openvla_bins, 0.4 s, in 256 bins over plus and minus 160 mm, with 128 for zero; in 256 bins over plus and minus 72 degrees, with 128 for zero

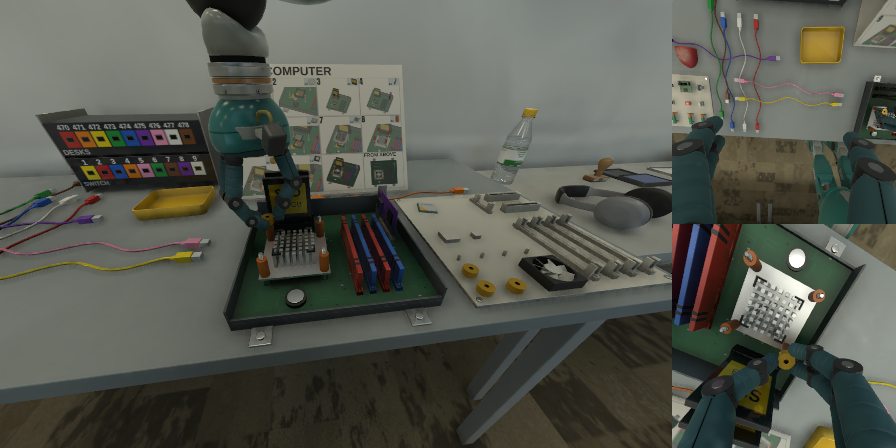R -97 -15 322, 0 83 55, -80 33 -50, 10, tips 0 -14 145, 12 13 146, -12 14 146. L -425 -205 175, -1 84 54, 99 -7 12, 126, tips 0 75 145, 12 -74 147, -12 -74 147. Base. Head -8 33. Camera 236, 0 -84 -54

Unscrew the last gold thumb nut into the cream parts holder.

128 128 127 128 192 170 37 128 123 129 128 132 129 128 133 129 128 128 128 128 128 128 255 128 128 128 128 128 128 128 128 128 128 128 128 128 128
